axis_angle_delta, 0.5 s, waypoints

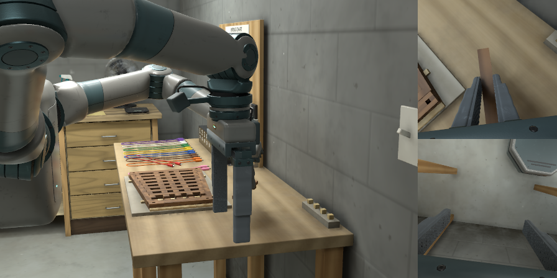R 429 -424 263, 0 0 -100, 0 100 0, 128. L 679 333 94, 30 41 -86, 81 -58 0, 21. Base. Camera 235 -1193 550, 20 96 -19, 98 -21 -1

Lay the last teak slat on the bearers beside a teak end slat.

right position: 0.0 0.1 0.1; rotation: -0.86 -0.51 0.00 0.2
left position: -15.4 9.8 -0.5; rotation: 0.01 0.02 -1.00 38.3; gripper: 0.0
base: 0.0 0.0 0.0
